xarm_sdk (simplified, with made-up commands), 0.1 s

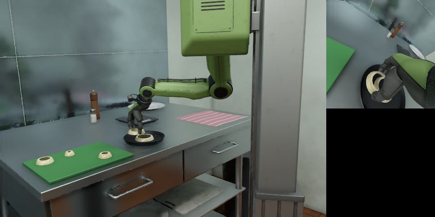R 411 -383 67, 1 1 -100, 68 -73 0, 60, tips 15 10 124, 23 84 126, 6 84 126, -10 42 59. Base. Camera 0 820 411, 23 -95 -20, -97 -22 -3
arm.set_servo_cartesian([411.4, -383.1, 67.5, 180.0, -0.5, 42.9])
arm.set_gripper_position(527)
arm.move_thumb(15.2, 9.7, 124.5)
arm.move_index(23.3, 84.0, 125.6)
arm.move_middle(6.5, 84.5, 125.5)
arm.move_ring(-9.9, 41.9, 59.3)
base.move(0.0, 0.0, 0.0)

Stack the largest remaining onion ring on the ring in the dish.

arm.set_servo_cartesian([397.0, -415.7, 65.3, 180.3, -0.1, 33.4])
arm.set_gripper_position(395)
arm.move_thumb(15.3, 15.0, 124.3)
arm.move_index(23.0, 81.3, 125.5)
arm.move_middle(6.5, 81.8, 125.2)
arm.move_ring(-9.9, 41.2, 60.1)
